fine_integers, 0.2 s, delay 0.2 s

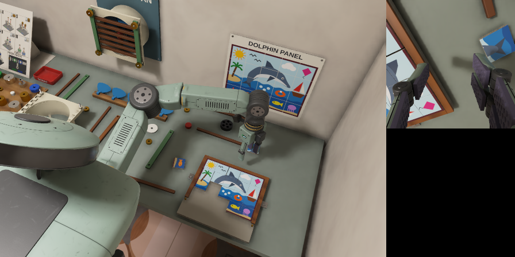R 673 -343 70, -1 -3 -100, 91 -42 0, 54. Base. Camera -91 -403 1040, 61 23 -76, 39 -92 4
67288,-34267,7036,26264,16818,-417,5432,0,0,0

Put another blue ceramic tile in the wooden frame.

74927,-35385,4979,21153,23183,-13,5433,-5,1,1
